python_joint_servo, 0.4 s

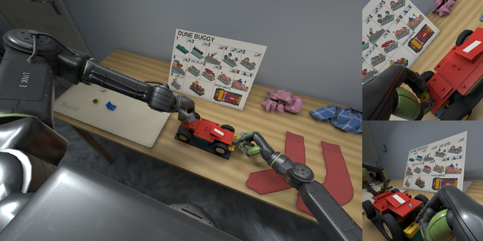R joints 16 40 -44 93 128 -25 -41, 441 -61 64, -5 85 -52, 89 28 37, 0, tips 21 44 80, 18 41 122, 6 43 75, -10 40 66, -22 39 60. L joints 92 49 -120 120 35 -50 79, 449 157 97, 0 0 -100, -95 30 0, 11, tips 25 -33 123, 23 -60 124, 5 -58 123, -10 -41 59, -21 -40 53. Torso joints 448. Base. Head 22 55. Camera 87 29 627, 53 22 -82, 38 -93 0
right.servo_j([0.276, 0.702, -0.761, 1.616, 2.238, -0.428, -0.714])
right.gripper.move(0.000)
right.move_thumb(0.021, 0.044, 0.080)
right.move_index(0.018, 0.041, 0.122)
right.move_middle(0.006, 0.043, 0.075)
right.move_ring(-0.010, 0.040, 0.066)
right.move_little(-0.022, 0.039, 0.060)
left.servo_j([1.603, 0.857, -2.099, 2.088, 0.615, -0.868, 1.372])
left.gripper.move(0.011)
left.move_thumb(0.025, -0.033, 0.123)
left.move_index(0.023, -0.060, 0.124)
left.move_middle(0.005, -0.058, 0.123)
left.move_ring(-0.010, -0.041, 0.059)
left.move_little(-0.021, -0.040, 0.053)
torso.move(0.448)
base.move(0.000, 0.000, 0.000)
head.move(0.388, 0.955)

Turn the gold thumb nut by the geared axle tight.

right.servo_j([0.271, 0.699, -0.759, 1.603, 2.236, -0.433, -0.725])
right.move_index(0.019, 0.037, 0.120)
right.move_middle(0.006, 0.044, 0.075)
left.servo_j([1.615, 0.855, -2.116, 2.083, 0.614, -0.858, 1.383])
left.gripper.move(0.000)
left.move_thumb(0.019, -0.039, 0.121)
left.move_index(0.023, -0.057, 0.123)
left.move_middle(0.005, -0.056, 0.122)
left.move_ring(-0.010, -0.041, 0.058)
left.move_little(-0.021, -0.041, 0.051)
